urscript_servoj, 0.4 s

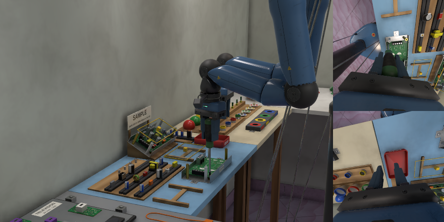R joints 2 -2 100 0 -98 -8, 422 -230 124, 0 0 -100, -10 100 0, 32. L joints -10 -21 123 0 -102 -92, 296 176 159, -1 0 -100, 98 -21 -1, 30. Torso joints 840. Base. Camera -392 1637 650, 49 -84 -24, -86 -50 -1
servoj([0.0408, -0.0387, 1.7489, -0.0019, -1.7096, -0.1373]) # right
rq_move(167) # right
servoj([-0.1737, -0.3731, 2.1517, 0.0055, -1.7853, -1.6029]) # left
rq_move(172) # left
set_torso([0.840])
set_base([0.000, 0.000, 0.0000])

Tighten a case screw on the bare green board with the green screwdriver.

servoj([-0.1801, -0.3832, 2.1548, 0.0036, -1.7727, -2.4731]) # left
rq_move(255) # left
